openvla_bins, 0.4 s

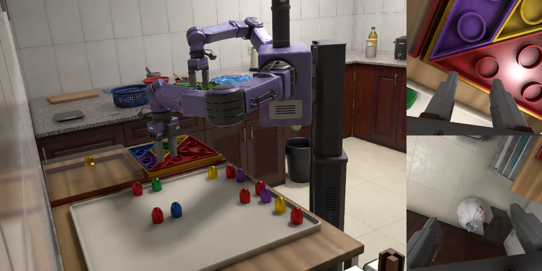R -15 -222 1675, 8 95 31, -51 30 -81, 94. L -121 65 1245, 8 95 31, 70 -28 66, 45. Base. Camera 502, -8 -95 -31

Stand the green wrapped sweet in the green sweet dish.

128 128 128 128 128 128 255 117 147 72 125 80 113 114 128 128 128
